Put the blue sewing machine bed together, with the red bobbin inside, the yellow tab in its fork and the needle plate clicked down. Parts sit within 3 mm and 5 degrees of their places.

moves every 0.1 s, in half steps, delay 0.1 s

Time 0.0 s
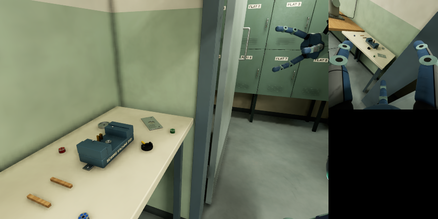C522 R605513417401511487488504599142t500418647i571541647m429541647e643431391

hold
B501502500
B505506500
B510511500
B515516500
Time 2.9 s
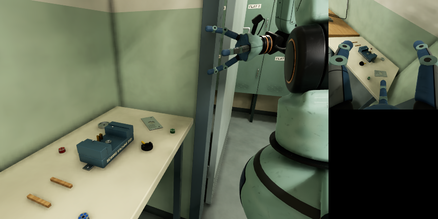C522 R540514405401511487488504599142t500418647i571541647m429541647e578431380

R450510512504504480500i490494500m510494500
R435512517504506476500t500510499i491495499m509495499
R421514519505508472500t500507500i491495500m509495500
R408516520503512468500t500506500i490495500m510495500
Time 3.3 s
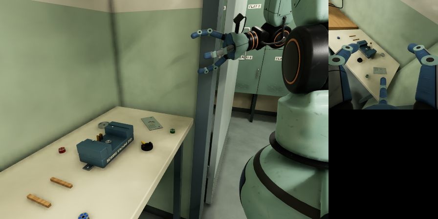C522 R528516409404526491491503600120t500431647i559534647m441534647e571427374

R403514518501514464500t500505500i490494500m510494500
R404514516501516464500t500506500i490494500m510494500
R405512513498516466500t500507500i490494500m510494500
R402512512495516465500t500508500i490494500m510494500
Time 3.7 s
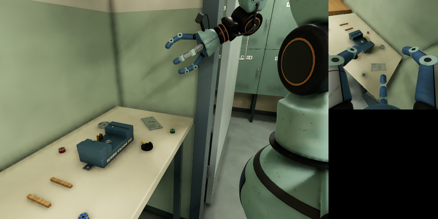C522 R505521413415552501503505600095t500440647i546527647m454527647e559421358

R398514514493512466500t500508500i490494500m510494500
R398518514492508468500t500509500i490494500m510494500
R397522516494504472500t500509500i496497500m504497500
R399528515495500474500t500509500i496497500m505497500
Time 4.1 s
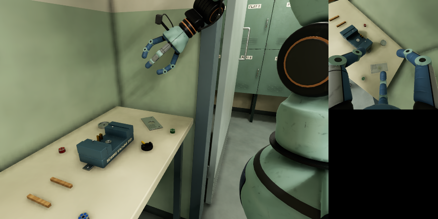C522 R483525416430571502511509599072t500450647i535520647m465520647e552422356

R398534512495496476500t500512500
R401542510495494476500t500509498i486492496m514492496
R406552506495492476500t500504500i498500500m501500500
R411560503497490475500t500510498i488493497m512494497
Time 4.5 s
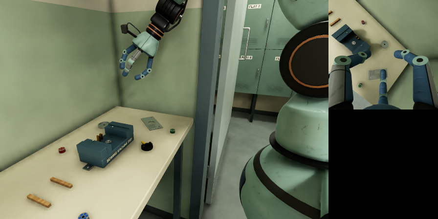C522 R463534418444583496508511599052t500461646i527515645m473515645e539429366

R420566499498488472500t500501501i505504502m494504502
R428574496499488470500i505503501m495503501
R436580494501492469500t500496501
R445584495503494468500
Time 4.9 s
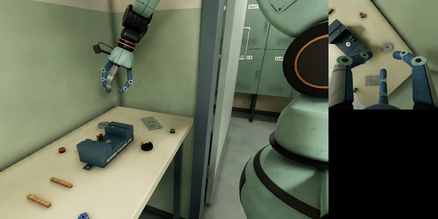C522 R449548417462592491503511599056t500463646i531518647m469518647e526439373

R454588495506496464500
R464590494509496463500
R476582496513498466500
R483570497513502472500
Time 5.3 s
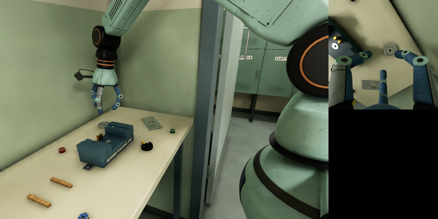C522 R440569416492600496502505600060t500462647i533519647m467519647e505461377

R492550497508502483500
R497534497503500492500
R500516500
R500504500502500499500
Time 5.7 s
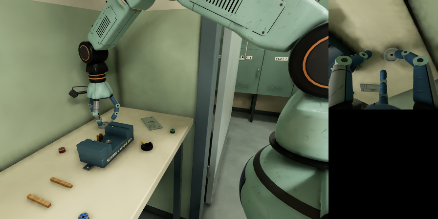C522 R439577416500600499503501600060t500462647i533519647m467519647e500469377

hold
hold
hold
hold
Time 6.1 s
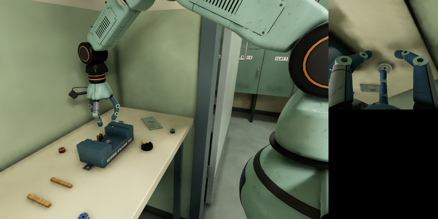C522 R439577416501600500503500600060t500462647i533519647m467519647e500468377

R506488504501504502500
R512478508501510502500
R525480517500522500500
R539492526499532498500
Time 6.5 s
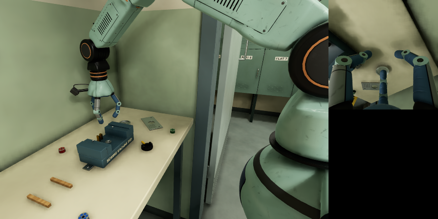C522 R441574417500600500508500600060t500462647i533519647m467519647e502466377

R543506531500536500500
R539516528500534500500
R530522517500524500500
R518522510500514500500
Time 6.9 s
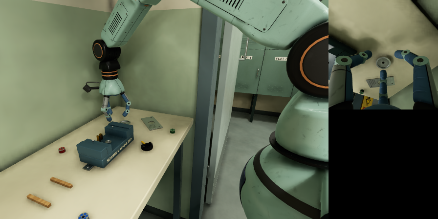C522 R450577423500600500534500594060t500462647i533519647m467519647e506464381

R509512505
R501504502500502500500
hold
hold
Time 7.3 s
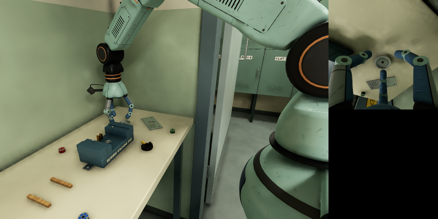C522 R451578424500600500537500593060t500462647i533519647m467519647e506465381

R503492501500506500500
R509484500500512500500
R516486501500522500500
R521492502500532500500
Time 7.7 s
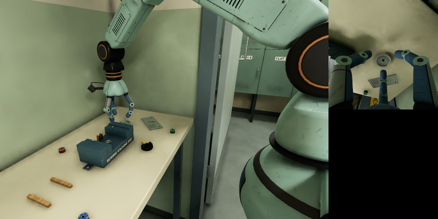C522 R453576424500600500546500589060t500462647i533519647m467519647e507462381

R521500503500534500500
R521506503500532500500
R516512501499524498500
R509514500500514500500
